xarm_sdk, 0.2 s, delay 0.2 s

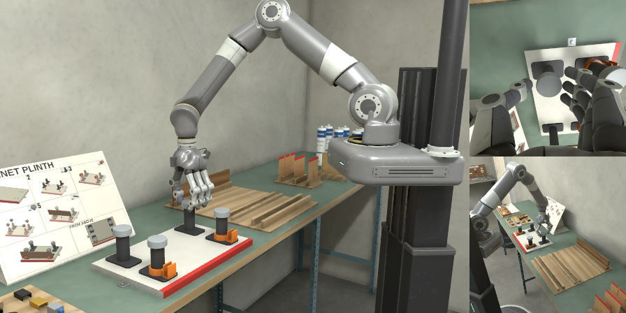R 583 -158 113, -2 1 -100, -71 71 3, 58, tips 0 -42 176, 30 39 178, 0 40 178, -30 39 178. Base. Camera 512 1193 535, -5 -98 -20, -100 5 1
arm.set_servo_cartesian([583.4, -157.7, 113.5, 178.5, -0.3, -135.1])
arm.set_gripper_position(326)
arm.move_thumb(0.0, -41.9, 175.9)
arm.move_index(30.3, 39.2, 177.9)
arm.move_middle(0.0, 39.7, 178.4)
arm.move_ring(-30.3, 38.8, 177.7)
base.move(0.0, 0.0, 0.0)

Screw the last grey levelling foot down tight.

arm.set_servo_cartesian([583.3, -156.4, 113.4, 178.5, -0.3, -118.6])
arm.move_thumb(0.0, -42.3, 176.0)
arm.move_index(30.3, 39.7, 177.7)
arm.move_middle(0.0, 40.2, 178.0)
arm.move_ring(-30.3, 38.8, 177.8)
base.move(-0.1, 0.0, 0.0)
